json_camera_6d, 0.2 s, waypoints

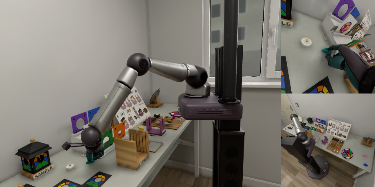R -223 340 844, 4 96 26, -24 -24 94, 0, tips 33 78 95, 29 110 122, 5 40 64, -10 37 59, -22 37 55. Base. Camera 485, -6 -98 -18
{"arm": {"position": [-0.223, 0.340, 0.844], "rotation": [-0.969, 0.105, -0.223, -0.243, -0.243, 0.939], "gripper": 0.000, "thumb": [0.033, 0.078, 0.095], "index": [0.029, 0.110, 0.122], "middle": [0.005, 0.040, 0.064], "ring": [-0.010, 0.037, 0.059], "little": [-0.022, 0.037, 0.055]}, "base": [0.000, 0.000, 0.000]}

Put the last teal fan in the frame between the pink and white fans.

{"arm": {"position": [-0.222, 0.343, 0.844], "rotation": [-0.969, 0.105, -0.223, -0.242, -0.243, 0.939], "gripper": 0.000, "thumb": [0.033, 0.078, 0.094], "index": [0.029, 0.110, 0.122], "middle": [0.005, 0.040, 0.065], "ring": [-0.010, 0.038, 0.059], "little": [-0.022, 0.038, 0.054]}, "base": [0.000, 0.000, 0.000]}
